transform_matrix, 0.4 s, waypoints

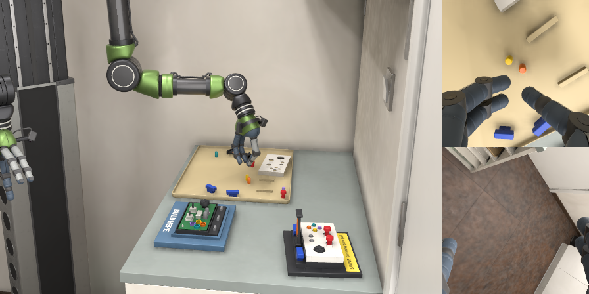R 310 -221 1003, 58 0 -82, 82 0 58, 126, tips 0 -75 146, 12 74 147, -12 74 147. L 344 495 913, -5 -1 -100, 100 -2 -5, 13, tips 0 16 145, 12 -14 146, -12 -14 146. Base. Camera 1600 -653 1534, -73 61 -32, 64 77 0
right matrix: 0.004 0.816 0.578 0.310 1.000 -0.002 -0.004 -0.221 -0.002 0.578 -0.816 1.003; gripper: 0.126; thumb: 0.000 -0.075 0.146; index: 0.012 0.074 0.147; middle: -0.012 0.074 0.147
left matrix: 0.018 0.999 -0.046 0.344 1.000 -0.018 -0.009 0.495 -0.010 -0.046 -0.999 0.913; gripper: 0.013; thumb: 0.000 0.016 0.145; index: 0.012 -0.014 0.146; middle: -0.012 -0.014 0.146
base: 0.000 0.000 0.000

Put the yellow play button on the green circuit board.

right matrix: 0.004 0.816 0.578 0.310 1.000 -0.002 -0.004 -0.221 -0.003 0.578 -0.816 1.003
left matrix: -0.104 0.993 -0.048 0.331 0.995 0.104 -0.003 0.525 0.002 -0.049 -0.999 0.888; gripper: 0.014; thumb: 0.000 0.017 0.145; index: 0.012 -0.015 0.147; middle: -0.012 -0.015 0.147
